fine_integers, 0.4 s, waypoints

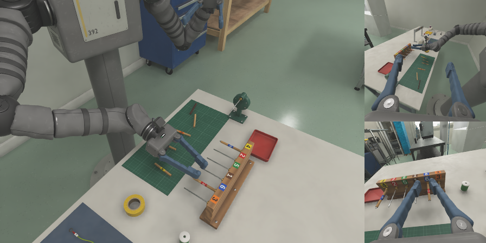R 668 -47 115, 93 26 -26, 26 -96 0, 23. L 301 297 338, 52 -81 -26, -85 -53 -5, 124. Camera 937 -356 697, -54 48 -70, 65 76 2
66759,-4684,11493,-23512,-3188,-18036,2343,30098,29687,33827,18468,-10688,14471,12400

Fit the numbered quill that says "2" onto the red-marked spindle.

70296,-4217,6496,-23513,-3187,-18033,2343,30097,29683,33827,18469,-10688,14470,12400
